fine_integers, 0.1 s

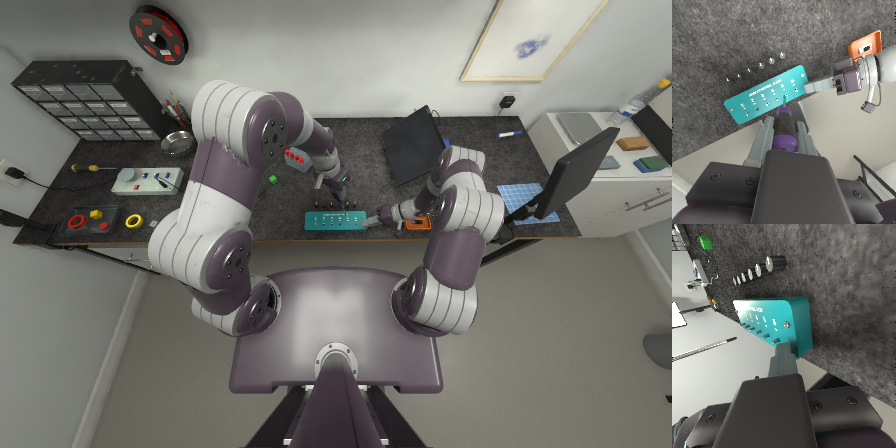R 395 -119 50, -1 80 -60, 1 -60 -80, 0. L 412 -6 242, 1 -20 -98, -55 -82 16, 30. Base. Head 0 64. Camera 5 -1 855, 44 0 -90, 0 -100 0
39534,-11911,4959,-22112,-156,46,0,41223,-565,24171,28242,-8441,998,2976,0,0,0,0,11188

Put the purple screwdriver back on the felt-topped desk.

39561,-12190,7644,-22290,1197,665,1500,40678,1684,24336,28652,-3761,482,46,-12,-12,0,4,11188
